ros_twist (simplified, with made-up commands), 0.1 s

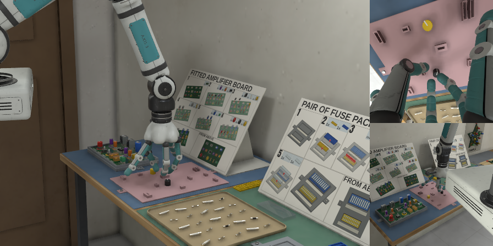R 527 38 46, 0 0 -100, 64 -77 0, 25, tips 0 -20 146, 110 -36 131, 12 16 146, -12 16 146, -111 -36 131. Base. Camera 228 -1583 650, 21 94 -27, 98 -22 0

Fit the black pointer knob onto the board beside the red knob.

twist: {linear: {x: 0.016, y: -0.038, z: -0.003}, angular: {x: 0.00, y: -0.03, z: -0.39}}
gripper: {position: 0.025}
thumb: {thumb_x: 0.000, thumb_y: 0.000, thumb_z: 0.000}
index: {index_x: 0.000, index_y: 0.000, index_z: 0.000}
middle: {middle_x: 0.000, middle_y: 0.000, middle_z: 0.000}
ring: {ring_x: 0.000, ring_y: 0.000, ring_z: 0.000}
little: {little_x: 0.000, little_y: 0.000, little_z: 0.000}
cmd_vel: {linear: {x: 0.000, y: 0.000}, angular: {z: 0.00}}
